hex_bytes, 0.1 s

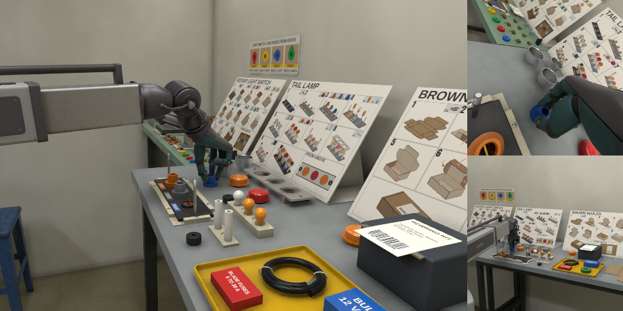R -52 257 856, 1 100 0, 61 -1 79, 17, tips 15 31 122, 24 63 123, 6 64 123, -8 31 75, -18 32 68. Base. Camera 282, 1 23 97, 100 -3 0

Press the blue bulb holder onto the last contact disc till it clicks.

800800800800800800F8D8008008008008008008008008008017FB7F08017F97E8800800800
